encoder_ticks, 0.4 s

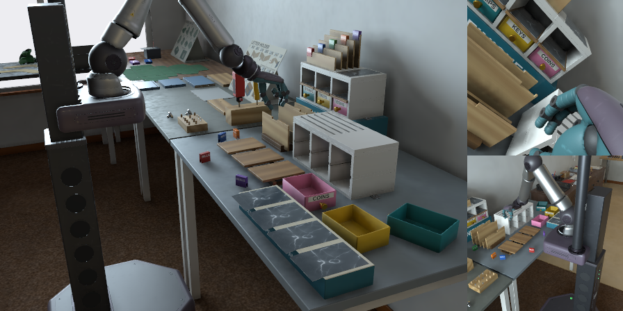R joints -10 37 -25 113 -34 -23 32, 596 -77 192, 21 -12 -97, 98 1 21, 24, tips 15 27 124, 24 67 126, 6 66 125, -10 40 66, -21 39 59. Torso joints 716. Base. Camera -107 -1519 630, 33 87 -36, 93 -36 -3
1933,2474,1763,3335,1658,1789,2418,24,15,27,124,24,67,126,6,66,125,-10,40,66,-21,39,59,716,0,0,2048

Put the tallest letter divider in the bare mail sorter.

2030,2540,2007,3109,1563,2037,2521,24,15,27,124,24,66,125,6,66,125,-10,40,66,-21,39,59,716,0,0,2048
